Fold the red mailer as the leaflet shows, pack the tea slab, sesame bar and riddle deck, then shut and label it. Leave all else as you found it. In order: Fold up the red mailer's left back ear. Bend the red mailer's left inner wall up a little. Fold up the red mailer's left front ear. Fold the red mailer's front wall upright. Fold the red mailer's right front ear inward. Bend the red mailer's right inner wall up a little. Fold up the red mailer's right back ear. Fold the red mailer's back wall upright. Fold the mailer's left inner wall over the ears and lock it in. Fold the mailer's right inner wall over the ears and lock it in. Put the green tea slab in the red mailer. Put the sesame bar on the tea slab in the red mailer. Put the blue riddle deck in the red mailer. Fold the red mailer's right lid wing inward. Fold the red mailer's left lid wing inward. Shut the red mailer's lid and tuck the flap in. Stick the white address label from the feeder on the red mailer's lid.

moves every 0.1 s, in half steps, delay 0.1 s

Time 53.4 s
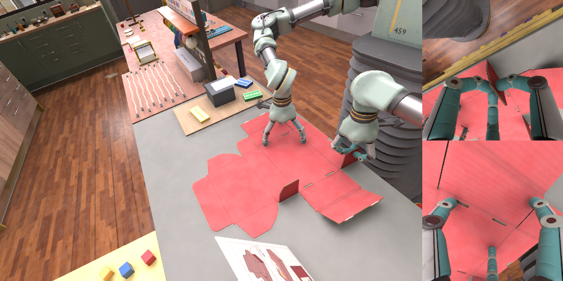C542 R537656415500600500591500540138t500423647i568538647m433538647e537582484 L580648374499600501541501409005t500515629i507496628m492496628e621595316

Li499501503
Li496502501m504502501
Rt500498499m506499501 Li496502500m504502500
Rm506499502 Lt500498500i497501499m504502499
Lt500489495i488507489m512507489
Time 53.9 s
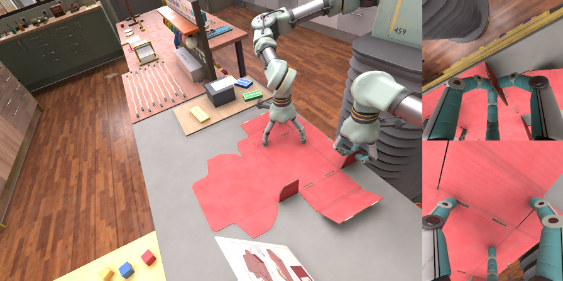C542 R537656415500600499591500541139t500423647i568539646m433538647e537583484 L581648373500600500541500409006t500518632i506497633m493496634e621595316

Rm506500502 Lt500496500i497501499m503502499
Lt500498499i495501497m505502497
Lt500491494i485508488m514508488
Rt500497500i495499502 Lt500483487i477513475m523513475
Rm506501502 Lt500481484i474514469m526514470
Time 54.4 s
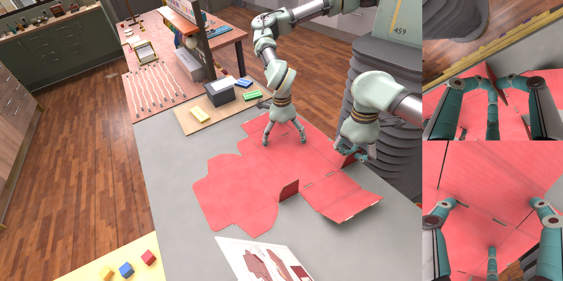C542 R537656415500600499591500541139t500423647i568539646m433538647e537583484 L580648373500600500541500409001t500514631i505497633m495497632e621595316

Rt500497499 L496496499501500496500t500480485i474515469m526515470
L486490493503500489500
L476486488506500484500
Rt500496499i495499502m506502501 L469484484507500479500
L464484483507500479500i473516469
